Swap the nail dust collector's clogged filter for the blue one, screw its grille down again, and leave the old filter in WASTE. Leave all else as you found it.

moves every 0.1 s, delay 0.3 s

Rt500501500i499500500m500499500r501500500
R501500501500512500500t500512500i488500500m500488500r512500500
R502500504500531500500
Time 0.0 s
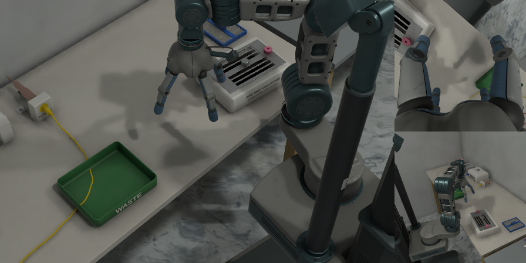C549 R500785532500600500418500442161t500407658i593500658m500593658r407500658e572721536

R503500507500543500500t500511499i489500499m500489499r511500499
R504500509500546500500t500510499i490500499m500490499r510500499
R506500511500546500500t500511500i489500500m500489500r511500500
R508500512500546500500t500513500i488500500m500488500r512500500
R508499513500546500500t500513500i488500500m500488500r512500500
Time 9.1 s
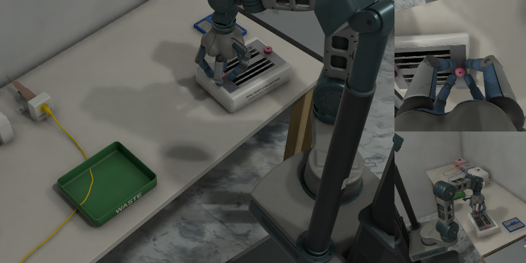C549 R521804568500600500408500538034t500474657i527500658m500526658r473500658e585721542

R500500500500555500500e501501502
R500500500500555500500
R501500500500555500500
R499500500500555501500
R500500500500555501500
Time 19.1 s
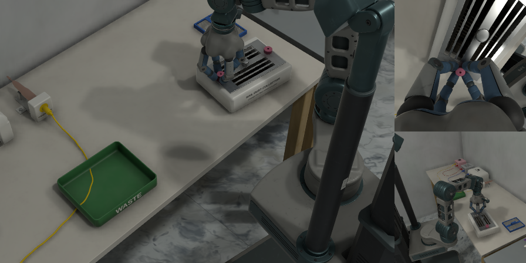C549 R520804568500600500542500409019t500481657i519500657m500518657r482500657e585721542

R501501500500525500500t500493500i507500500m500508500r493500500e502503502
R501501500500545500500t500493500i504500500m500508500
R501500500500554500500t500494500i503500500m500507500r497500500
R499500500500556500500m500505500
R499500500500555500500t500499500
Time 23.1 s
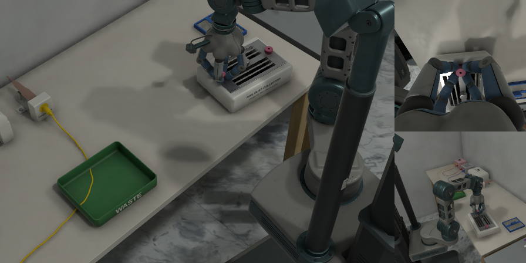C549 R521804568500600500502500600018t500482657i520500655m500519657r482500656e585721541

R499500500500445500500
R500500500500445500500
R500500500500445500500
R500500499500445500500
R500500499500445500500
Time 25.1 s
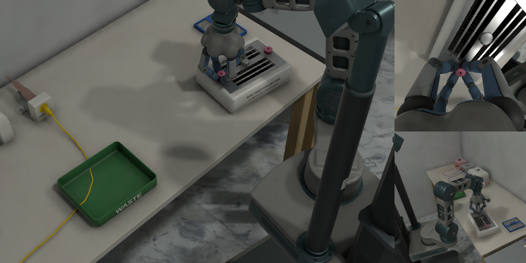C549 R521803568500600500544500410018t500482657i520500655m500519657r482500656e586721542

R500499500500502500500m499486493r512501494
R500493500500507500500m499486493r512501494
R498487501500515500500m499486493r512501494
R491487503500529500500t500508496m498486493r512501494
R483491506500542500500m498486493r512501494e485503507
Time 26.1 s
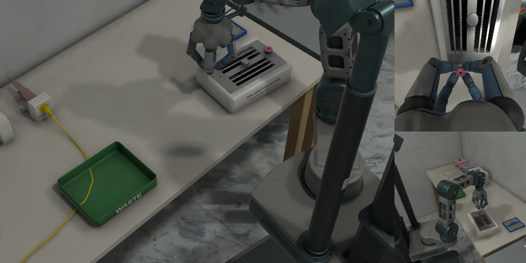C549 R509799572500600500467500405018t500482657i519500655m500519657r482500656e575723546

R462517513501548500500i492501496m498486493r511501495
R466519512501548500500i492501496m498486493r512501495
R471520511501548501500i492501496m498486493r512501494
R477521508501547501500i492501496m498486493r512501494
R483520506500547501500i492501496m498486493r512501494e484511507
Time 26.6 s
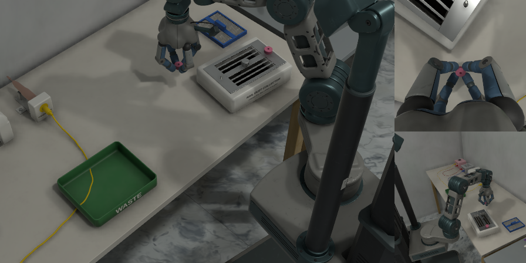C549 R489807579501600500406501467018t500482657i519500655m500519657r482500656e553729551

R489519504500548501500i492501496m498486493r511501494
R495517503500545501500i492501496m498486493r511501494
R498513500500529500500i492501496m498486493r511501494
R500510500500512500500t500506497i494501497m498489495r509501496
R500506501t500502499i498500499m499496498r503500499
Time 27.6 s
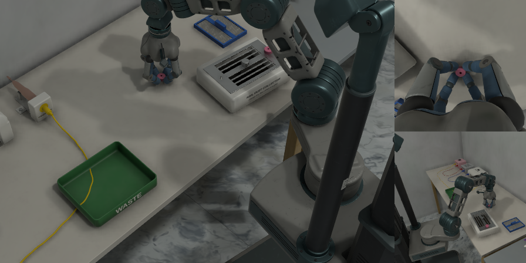C549 R480820583500600500420500560021t500481657i521500655m500521657r480500657e543734555

Rt500488501i504500502m500511501r489500501
R501496500500502500500t500492501r491500501
R501486500500506500500t500499500i498500500m500499500r501500500
R506475501500516500500t500509498i493500497m500488497r512500497
R515468502500530500500t500513496i487500494m500482494r519500494
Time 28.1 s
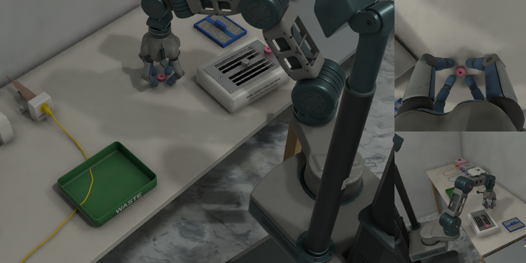C549 R480820583500600500421500561047t500467657i529500657m500532657r468500657e543734554

R528467504500540500500t500499500i500500501m500501500r499500500
R540470506500543500500t500496503i506500503m500506503r493500503
R548475507500544499500t500495503m500509504
R551480508499544499500
R552484508499543500500
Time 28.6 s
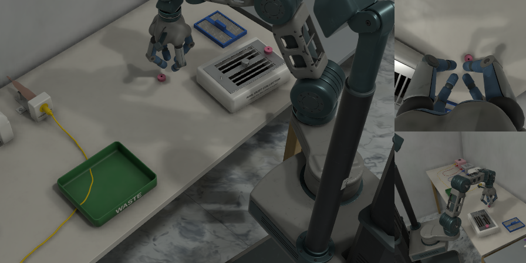C549 R491804584499600500467499594035t500471656i525500656m500525656r475500655e555727551

R554487508500544500500
R554490508500544499500e539494490
R554492508499544499500
R555494509499544500500
R554495508500544500500
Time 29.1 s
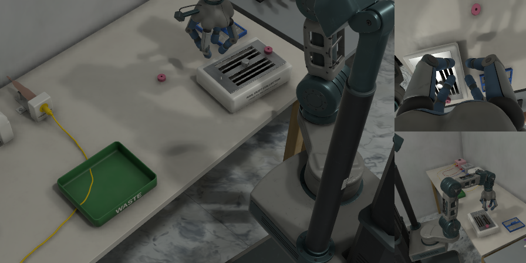C549 R520796589499600501547500588040t500470658i529500658m500529658r471500658e578721545

R550498507500543499500
R544501507499543499500
R535503506499544499500
R524505504500544499500
R513506502500535499500
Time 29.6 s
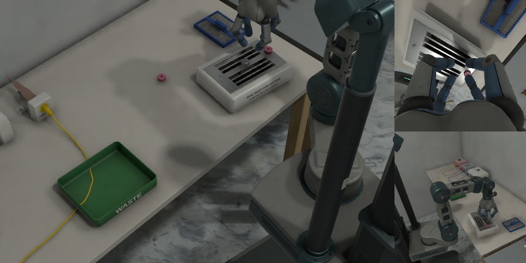C549 R548794593499600500597501525040t500470658i529500658m500529658r471500658e593720537

R504504500500518500500
R501501500
hold
hold
R499510500t500505500i495500500m500495500r505500500e502500504
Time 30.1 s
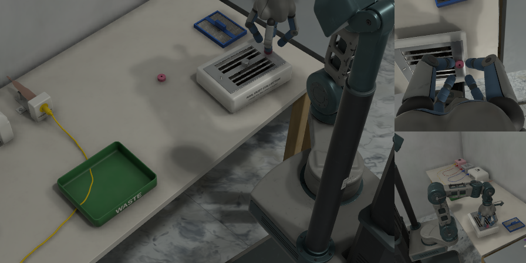C549 R555796594499600500597500475040t500471658i529500658m500529658r471500658e594721534

R498519499
R499520499t500505500i494500500m500495500r506500500
R500515499t500505500i494500500m500495500r506500500
R500508500t500505500i494500500m500495500r506500500
R500502500t500505500i494500500m500495500r506500500
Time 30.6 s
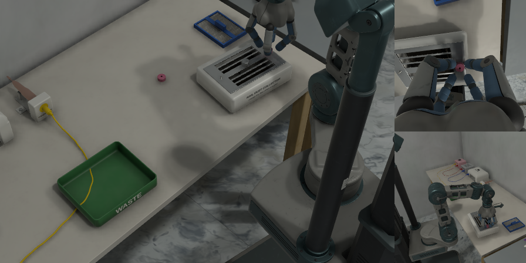C549 R554802594500600500597500476031t500475658i525500658m500525658r475500658e594721536

Ri494500500m500495500r506500500
Rt500500499i500500499m500495500r503500500
Rt500503499i497500499m500498499r503500499
Rt500509496i487500494m500489495r512500494
Rt500515493i477500488m500481489r520500489
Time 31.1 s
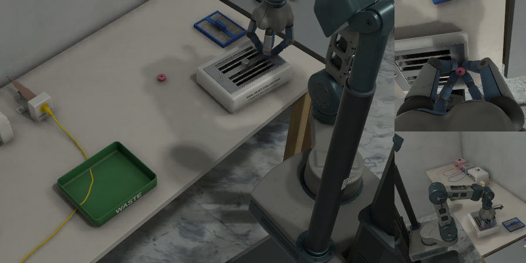C549 R554804594500600500597501476021t500479658i521500658m500519658r481500658e594721536

Rt500518491i472500484m500475485r526500485
Rr525500485
Rt500517491
R500500500500496500500i474500485
R500500500500477499500
R500500500500456500500
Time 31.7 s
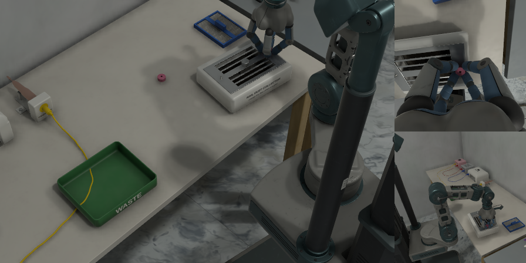C549 R554804594500600500597500476017t500481657i519500658m500517657r483500657e594721536

R500500500500447500500
R500500500500445500500
R500500500500445500500
R500500499500445500500
R500500499499445500500
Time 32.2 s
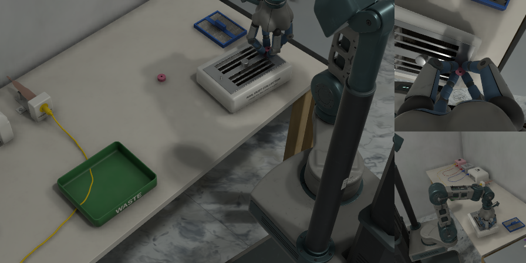C549 R555804594500600500592500539017t500481657i519500658m500518657r483500657e596720537

R500500499499444500500
R500500499500444500500e506501505
R500500499500445500500
R500500499500445500500
R500500499500445499500
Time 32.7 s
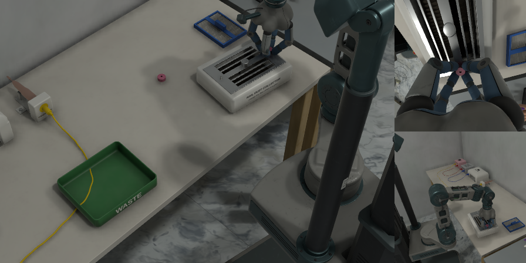C549 R555804594500600500513500599017t500482657i519500658m500518657r483500657e598721539

R500500498500445499500
R501500498500445500500
R501500498499444500500
R501500498500445499500
R501500498500445499500
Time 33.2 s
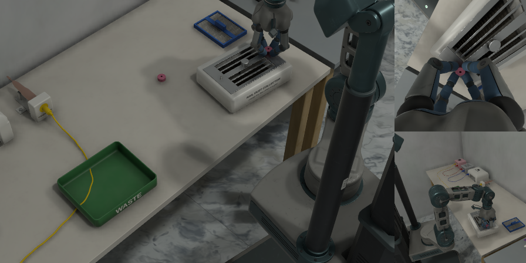C549 R554804594500600501421500562017t500482657i519500657m500518657r483500657e600721540

R501500499500445500500
R501500499499445500500
R501500499500445499500
R501501499500445499500
R501500499500445500500
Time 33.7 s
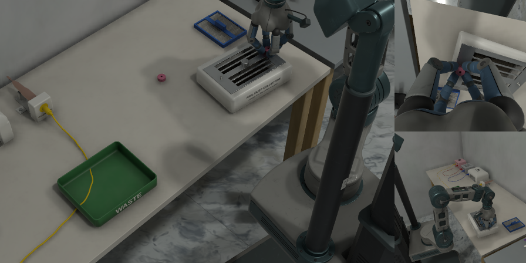C549 R554804594499600500407500463017t500482657i518500657m500518657r482500657e600721541

R501500499500445500500
R501501499500449500500t500512494i480500489m501481489r520500489
R501501499500467500500t500504498i493500497m500493497r507500497
R501500500500487500500t500499500i501500500m500501500r499500500
R501500500500498500500t500497500i503500500m500504500r497500500
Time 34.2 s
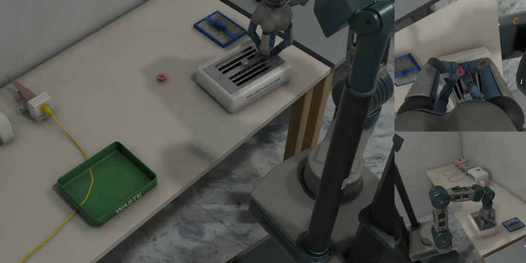C549 R554804594500600500484500401017t500481657i519500657m500517657r482500657e601721542

R501501500500506500500t500496500i505500500m500505500r495500500
R501501500500525500500t500493500i507500500m500508500r492500500
R500500500500544500500i506500500m500506500r492500499
R500500500500553500500t500498500i505500500r493500499e501500501
R500500500500555500500i503500500m500501500r497500500
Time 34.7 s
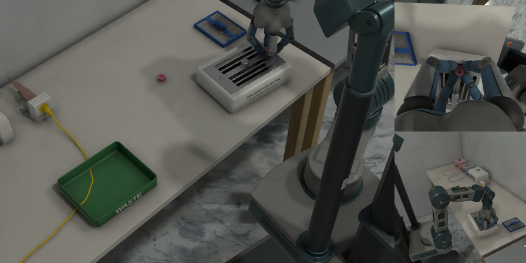C549 R555804594500600500496500400026t500477657i522500658m500522657r479500658e601721542

R501500500500555500500r501500500
R499500501500555500500i499500500
R500500500500556500500i499500500
R500500500500556500500
R500500500500555500500
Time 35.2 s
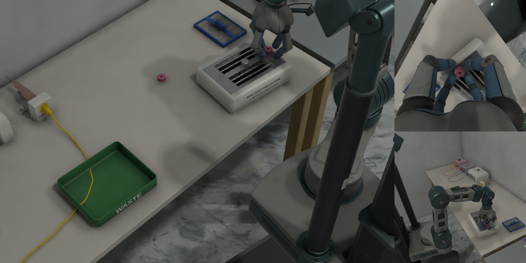C549 R555804594500600500414500449034t500474657i528500657m500526657r472500657e601721541

R500500500499554500500
R500500500499555500500e500500501
R500500500500555500500
R500500500500555500500
R499500500500555500500
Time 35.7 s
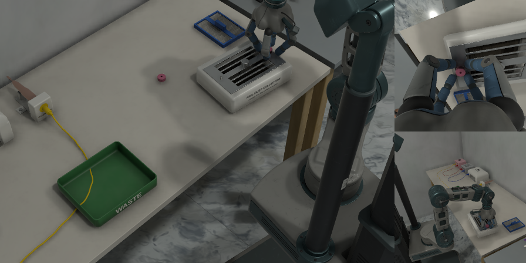C549 R555804594500600500412500548034t500474657i527500657m500526657r473500657e600721541

R500500500500555500500
R501500500500555500500
R500500500500555500500
R500500500500555500500
R500500500500555500500e498500498
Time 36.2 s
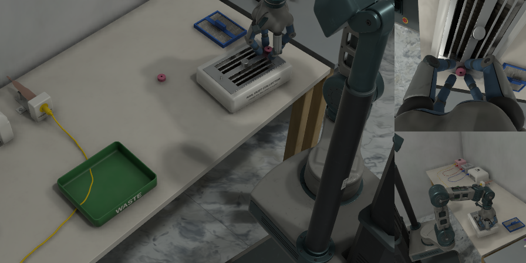C549 R555804594500600500497500600034t500474657i527500657m500526657r473500657e598721540

R500500500500555500500
R500500500500555500500
R499500500500555500500t500504500i495500500m500496500r504500500
R500500500500555500500
R500500500500551500500t500505500i495500500m500495500
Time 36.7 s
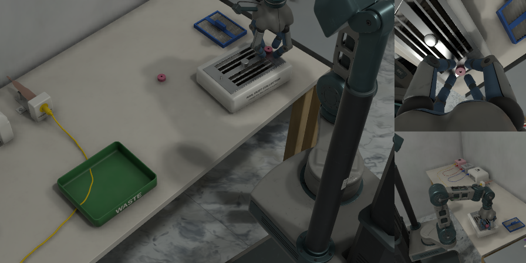C549 R555804594500600500584500554034t500474657i527500657m500526657r473500657e596721538

R500500500500532500500t500505500i495500500m500495500r504500500e499500499
Rt500505500i495500500m500495500r504500500
R501500500500502499500t500502500i495500500m500495500
Rt500500499i501500500m500495500r504500501
Rt500502499i498500499m500499499r501500500
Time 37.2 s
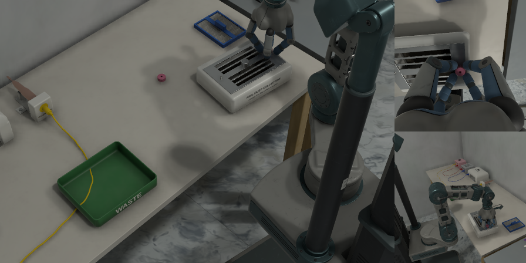C549 R554804594500600500597500477022t500479658i521500658m500521657r478500657e594721536

R500501499500495500500t500508497i490500495m500491495r508500496
R500501500500476500500t500512495i484500492m500487493r512500493
R500500500500456500500t500510496i486500494m500489495r510500495
R500500500500447500500i486500494m500488494r511500495
R500500499500445500500t500510495i485500493m500486493r512500494
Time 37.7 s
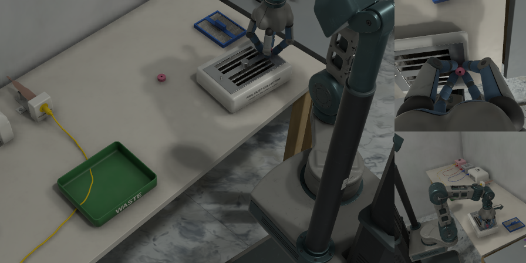C549 R554804594500600500599500483019t500480658i520500658m500518657r481500657e594721537

R500500499500445500500t500511495i484500492m500485492r513500493
R500500499499445500500
R500500499499444500500
R501500499500444500500
R501500499500445500500
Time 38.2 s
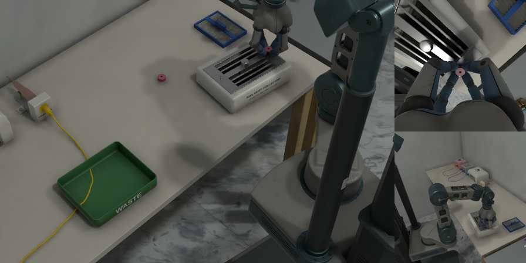C549 R554804594500600501568500573018t500481657i519500658m500518657r482500657e597720538

R500500499500445500500
R501500499500445499500
R501500499500445499500
R501500499499445499500e505501505
R501500499499445500500
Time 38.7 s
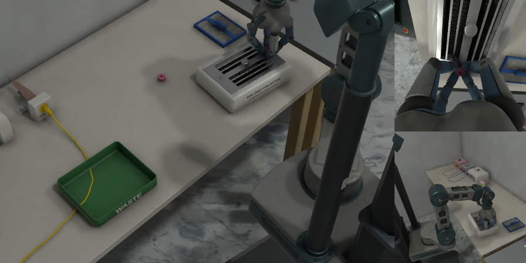C549 R554804594499600501471499596018t500481657i519500657m500518657r482500656e599721540

R501500499500445500500
R501500499500445500500
R501500499500445500500
R501500499500445499500
R501500499500445499500
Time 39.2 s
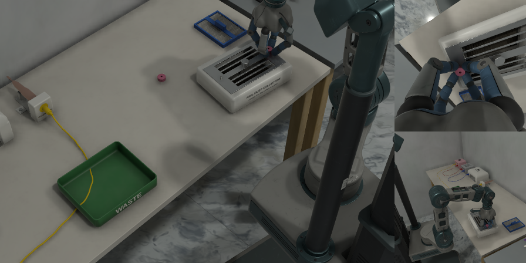C549 R554804594500600500403500524018t500481657i519500657m500518657r481500657e600721541

R501500499500445500500
R501500499500445500500
R501500499500445500500
R501500500500445500500
R501500500500448500500t500507497i488500495m501489495r510500495
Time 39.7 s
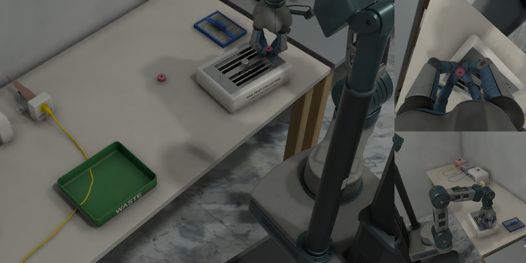C549 R554804594500600500430500429018t500481657i518500657m500518657r481500657e601721542

R501500499500467500500t500502499i496500498m500496498r503500498
R501500500500488500500t500499500i501500500m500501500r499500500
R501501500t500497500i503500500m500503500r497500500
R500501500500505500500t500496500i505500500m500505500r495500500
R500501500500524500500t500494500i508500500m500507500r493500500
